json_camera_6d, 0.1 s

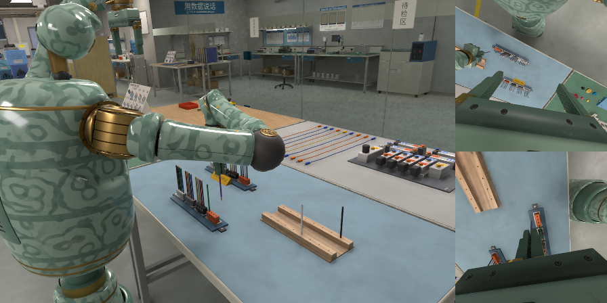R -24 60 1035, 7 94 34, -81 25 -52, 4. L -316 -322 1056, 6 94 34, -75 -18 63, 110. Base. Camera 1405, -6 -94 -34
{"right": {"position": [-0.024, 0.060, 1.035], "rotation": [0.576, 0.236, -0.783, -0.815, 0.248, -0.524], "gripper": 0.004}, "left": {"position": [-0.316, -0.322, 1.056], "rotation": [-0.657, 0.291, -0.695, -0.751, -0.181, 0.635], "gripper": 0.110}, "base": [0.000, 0.000, 0.000]}

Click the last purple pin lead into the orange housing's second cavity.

{"right": {"position": [-0.054, 0.078, 1.056], "rotation": [0.577, 0.241, -0.780, -0.814, 0.246, -0.526], "gripper": 0.000}, "left": {"position": [-0.316, -0.322, 1.056], "rotation": [-0.657, 0.291, -0.695, -0.751, -0.180, 0.635], "gripper": 0.110}, "base": [0.000, 0.000, 0.000]}
